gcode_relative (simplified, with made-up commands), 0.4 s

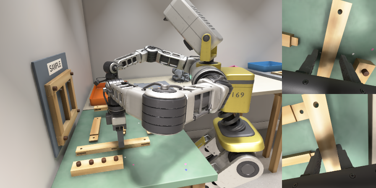R 502 -17 57, 0 0 -100, 36 -93 0, 35. L 379 258 33, 0 0 -100, -37 93 0, 52. Base. Camera 166 802 408, 21 -92 -32, -98 -21 -5

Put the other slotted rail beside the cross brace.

T1 G91 G1 X0.0 Y0.0 Z0.0 A0.0 B0.0 C0.0 S25.1
T2 G91 G1 X0.4 Y-0.3 Z-15.6 A0.0 B0.0 C0.0 S12.3
